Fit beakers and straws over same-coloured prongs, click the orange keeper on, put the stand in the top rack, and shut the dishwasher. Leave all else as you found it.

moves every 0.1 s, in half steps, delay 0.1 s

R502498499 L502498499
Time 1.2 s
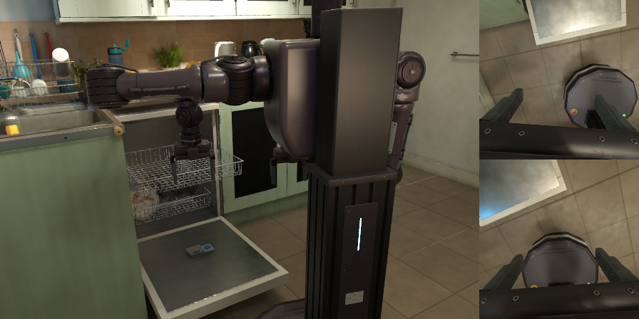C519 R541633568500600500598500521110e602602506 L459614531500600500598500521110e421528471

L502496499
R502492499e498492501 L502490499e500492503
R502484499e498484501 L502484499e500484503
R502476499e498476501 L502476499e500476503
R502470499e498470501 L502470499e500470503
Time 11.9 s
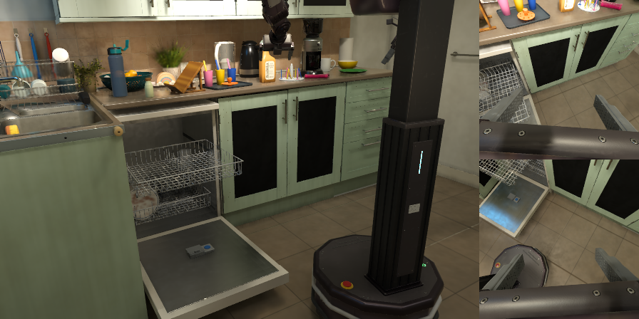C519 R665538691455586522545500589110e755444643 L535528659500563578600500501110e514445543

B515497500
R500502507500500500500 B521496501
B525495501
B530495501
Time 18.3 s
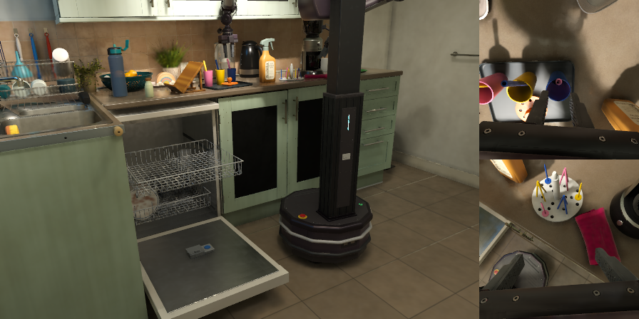C519 R624542842454587520541500591110e723453807 L481540838503600502586496550033e491444767

L495544506
L495546506502500499500
L497500502500500500500
hold
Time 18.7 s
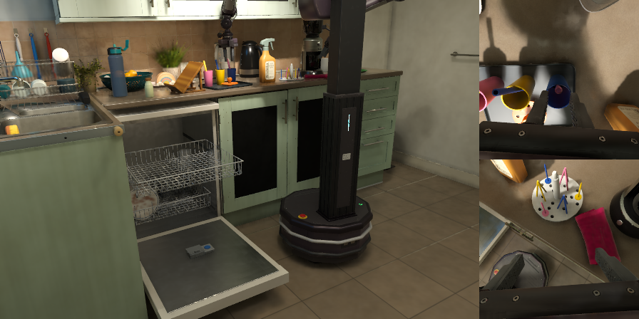C519 R625542842454586520541500591110e723453807 L481543838503600502586497550033e492446769

hold
hold
hold
L497504502507500502500
L495506504513500507500
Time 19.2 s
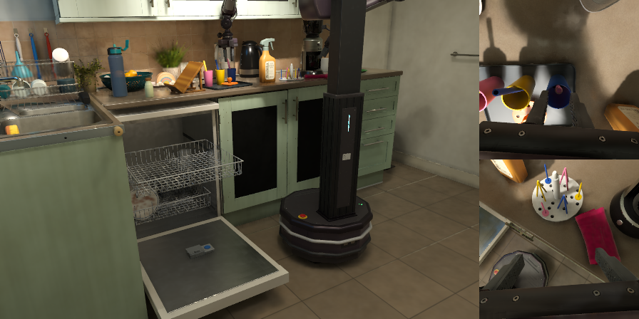C519 R625542842454586520541500591110e723453807 L481543838503600502586497550033e491446768

L496504501517498509500
L499506498520498510500
L498518501516500508500
L496528505512500506500
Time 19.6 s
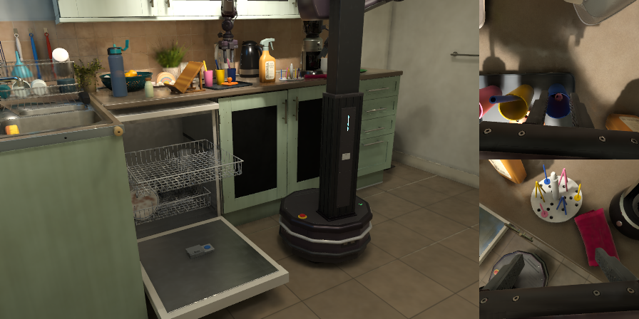C519 R624542843454587520541500591110e723453807 L480545840496599515586496550033e487447760

L498522507
hold
hold
hold
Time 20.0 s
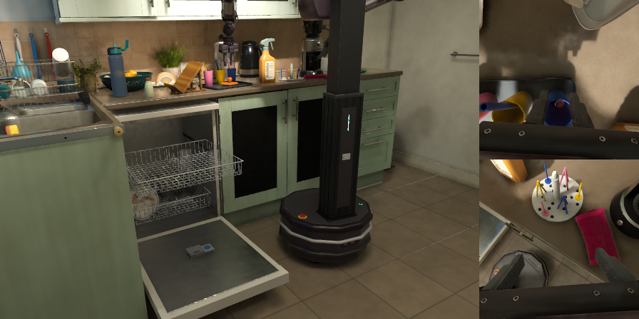C519 R624542843454587520541500591110e723453807 L480549841494598519586496550033e487449760

L501496494
hold
hold
hold
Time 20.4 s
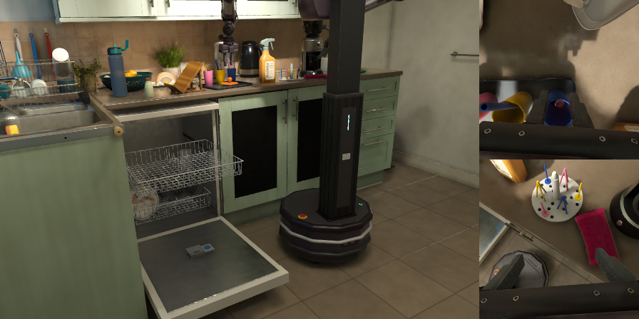C519 R624542842454587520541500591110e723453807 L480549840494598519586496550033e487449760

L500500500500500500477
hold
hold
L502496496
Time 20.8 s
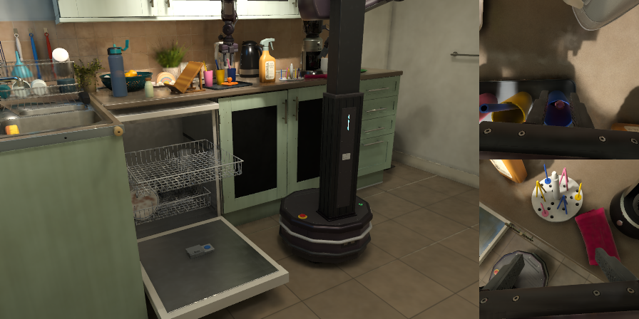C519 R624542843454587520541500591110e723453807 L479549841494598519586496550033e487449760

hold
hold
hold
L502500499500500500497
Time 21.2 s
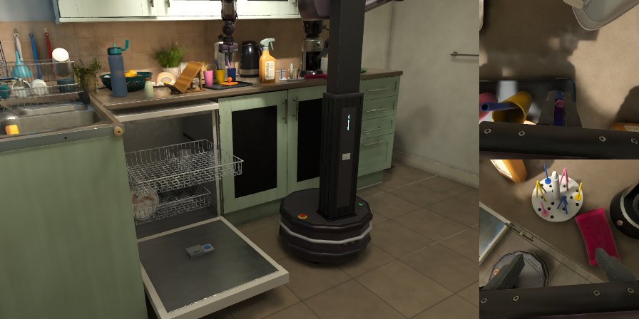C519 R624542842454587520541500591110e723453807 L479549841494598519586496550010e487449760

hold
hold
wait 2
L504474492508500507500
L507446490516500511500
